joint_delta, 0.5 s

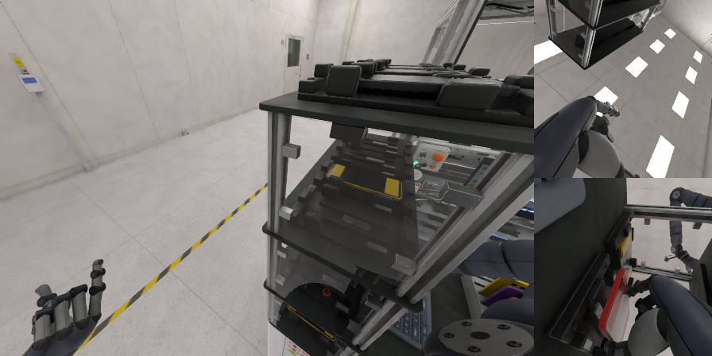R joints 29 88 -81 95 -6 50 -20, 357 -374 52, 70 39 -60, -48 88 0, 44, tips 15 13 125, 16 98 125, 6 45 62, -10 43 56, -22 42 51. L joints -27 14 14 129 -24 44 -28, 405 244 351, 83 11 55, 14 91 -39, 72, tips 15 12 123, 15 -106 123, 6 -44 74, -10 -41 66, -22 -39 59. Torso joints 800. Base. Head -20 34. Camera 133 -31 680, 77 -28 -57, -34 -94 0

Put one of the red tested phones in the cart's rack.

R509471508491470476543485t502523496i499478501m500500500r500499500l500500500 L499500501501500501500499i500500500m500499499r500500500l500500500 B500500500
